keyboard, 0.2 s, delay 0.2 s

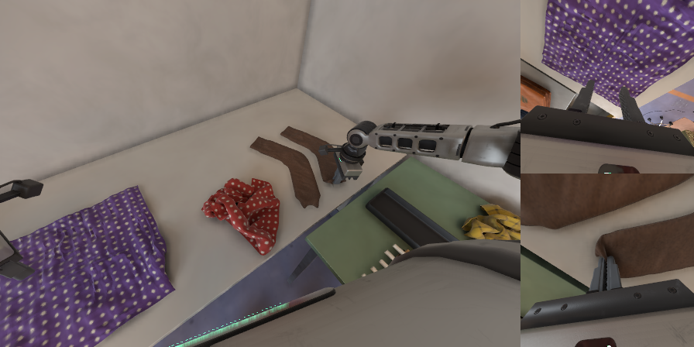R 280 527 390, 0 100 0, 0 0 100, 3. L -450 359 76, -28 95 -9, 81 19 -56, 45. Base. Head -17 52. Camera 1341, 0 78 62, 100 0 0

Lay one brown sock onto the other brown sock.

R> r22 w6 i2
